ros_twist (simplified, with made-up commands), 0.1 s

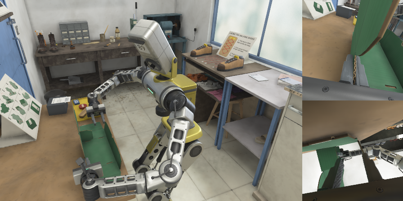R 384 -130 876, 0 96 -29, -100 0 0, 40. L 498 164 881, 1 -98 -21, -100 -1 0, 3. Base. Camera 488 925 1563, -33 -81 -48, -92 39 -1

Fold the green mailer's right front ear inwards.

right_twist: {linear: {x: -0.193, y: 0.002, z: -0.028}, angular: {x: -0.17, y: 0.02, z: -0.03}}
right_gripper: {position: 0.040}
left_twist: {linear: {x: 0.000, y: 0.000, z: 0.000}, angular: {x: 0.00, y: 0.00, z: 0.00}}
left_gripper: {position: 0.000}
cmd_vel: {linear: {x: 0.000, y: 0.000}, angular: {z: 0.00}}
